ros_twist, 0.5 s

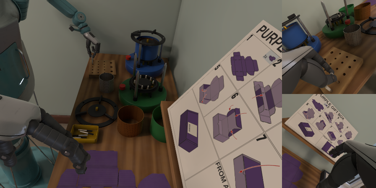R 524 -408 445, 29 0 -96, 96 0 29, 96, tips 15 -12 123, 21 106 124, 4 106 125. L 289 510 89, -4 -29 -96, -99 11 1, 0, tips 15 -37 124, 16 -54 126, 6 -44 70. Base. Camera 654 -555 710, -3 78 -63, 99 12 10

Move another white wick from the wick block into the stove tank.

right_twist: {linear: {x: 0.000, y: 0.000, z: 0.000}, angular: {x: 0.00, y: 0.00, z: 0.00}}
right_gripper: {position: 0.096}
right_thumb: {thumb_x: 0.000, thumb_y: 0.000, thumb_z: 0.000}
right_index: {index_x: 0.000, index_y: 0.000, index_z: 0.000}
right_middle: {middle_x: 0.000, middle_y: 0.000, middle_z: 0.000}
left_twist: {linear: {x: 0.107, y: -0.061, z: 0.181}, angular: {x: 0.00, y: 0.00, z: 0.26}}
left_gripper: {position: 0.000}
left_thumb: {thumb_x: 0.000, thumb_y: 0.000, thumb_z: 0.000}
left_index: {index_x: 0.000, index_y: 0.000, index_z: 0.000}
left_middle: {middle_x: 0.000, middle_y: 0.000, middle_z: -0.005}
cmd_vel: {linear: {x: 0.000, y: 0.000}, angular: {z: 0.000}}
